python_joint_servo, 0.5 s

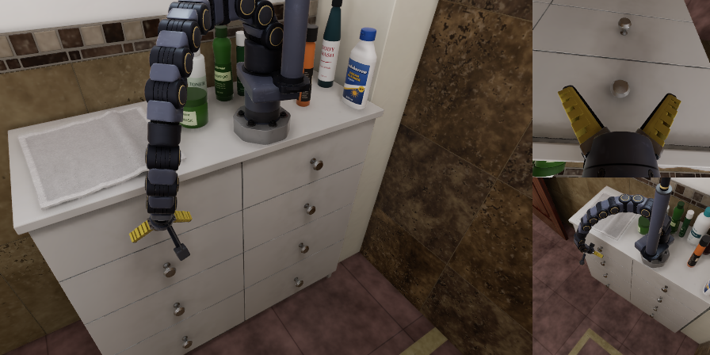R joints -23 30 -20 15 -23 18 157, 316 228 86, 11 -47 -88, 97 24 -1, 88. Camera 258 833 705, -25 -74 -63, -96 29 3
arm.servo_j([-0.400, 0.529, -0.345, 0.265, -0.409, 0.312, 2.736])
arm.gripper.move(0.088)

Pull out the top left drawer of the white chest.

arm.servo_j([-0.378, 0.536, -0.331, 0.276, -0.470, 0.293, 2.753])
arm.gripper.move(0.060)
